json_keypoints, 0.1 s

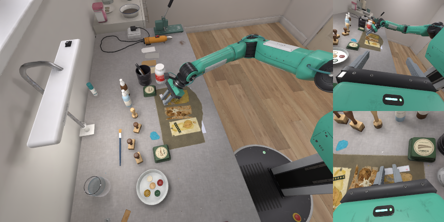R 633 -485 18, 63 16 -76, 25 -97 0, 24. L 528 88 205, -22 -96 -18, -96 18 21, 110. Camera 681 -1 706, -6 -52 -85, -99 16 -3
{"right": {"points": [557.9, -503.8, 109.9, 627.6, -464.0, 18.1, 638.3, -506.1, 18.2]}, "left": {"points": [554.2, 203.2, 226.1, 465.4, 99.9, 218.8, 590.2, 76.3, 190.9]}}

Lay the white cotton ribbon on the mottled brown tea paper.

{"right": {"points": [558.3, -504.1, 108.0, 628.0, -464.3, 16.2, 638.7, -506.5, 16.3]}, "left": {"points": [554.3, 203.3, 226.0, 465.5, 100.0, 218.6, 590.3, 76.4, 190.9]}}
